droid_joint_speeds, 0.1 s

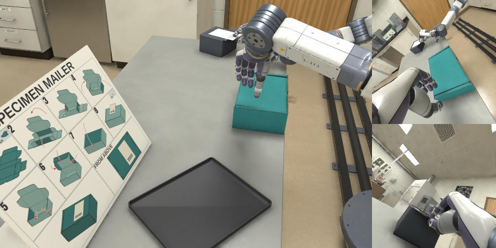R joints 32 40 -48 89 -55 -64 100, 700 -368 858, 79 -44 -42, 37 -21 91, 0, tips 15 40 124, 17 54 126, 7 43 69, -10 41 61, -22 40 55. L joints 82 34 -70 63 108 -81 -58, 645 169 928, 0 0 -100, -8 100 0, 33, tips 15 -23 124, 21 -71 125, 4 -71 125, -13 -72 122, -28 -74 109. Torso joints 597. Base. Camera 715 996 1374, 11 -81 -57, -99 -14 0

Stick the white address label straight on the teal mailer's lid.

[0.05, 0.07, 0.09, 0.22, 0.18, -0.02, -0.25, 1.00, 0.000, 0.000, 0.000, 0.000, 0.000, 0.000, 0.000, 0.000, 0.000, 0.000, 0.000, 0.000, 0.000, 0.000, 0.000, 0.00, 0.02, 0.00, 0.03, 0.00, 0.00, 0.01, 0.65, 0.000, 0.000, 0.000, 0.000, 0.000, 0.000, 0.000, 0.000, 0.000, 0.000, 0.000, 0.000, 0.000, 0.000, 0.000, 0.000, 0.000, 0.000, 0.00]
